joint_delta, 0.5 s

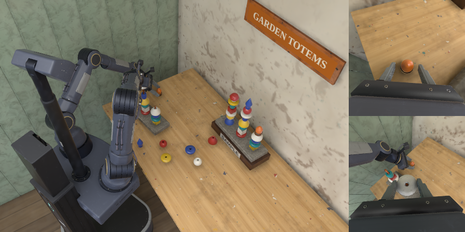R joints -51 26 -16 104 -28 27 26, 488 53 258, 55 30 -78, 48 -88 0, 54. L joints 0 58 -6 74 37 30 -88, 665 114 31, 38 -50 -78, -79 -61 0, 62. Torso joints 475. Base. Camera -353 -837 1428, 50 40 -76, 62 -78 0

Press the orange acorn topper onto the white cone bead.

R486550456549470396545522 L508521511486503493493439 B500500500
